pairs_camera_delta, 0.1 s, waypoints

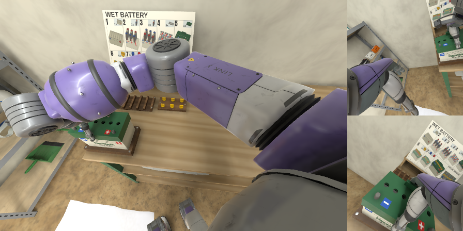R -280 32 454, -1 60 80, 8 -80 60, 96, tips 16 -13 122, 21 110 121, 4 107 125, -12 107 121. L -480 176 214, 0 60 80, 46 71 -53, 96, tips 15 12 123, 21 -106 124, 4 -106 125, -13 -107 122. Base. Head -27 53. Camera 1371, 0 -60 -80

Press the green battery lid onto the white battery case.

R: position x=-1 y=+0 z=+1 rotation rx=+0.3 ry=+0.5 rz=-0.3 grip=-3 thumb thumb_x=+0 thumb_y=+2 thumb_z=+0 index index_x=+0 index_y=-1 index_z=+0 middle middle_x=+0 middle_y=-1 middle_z=+0 ring ring_x=+0 ring_y=-1 ring_z=+0 | L: position x=-1 y=-1 z=+1 rotation rx=-0.1 ry=+0.1 rz=-0.1 | base forward=+0 left=+0 turn_left=+0.0 | head pan=+0.7 tilt=-0.8
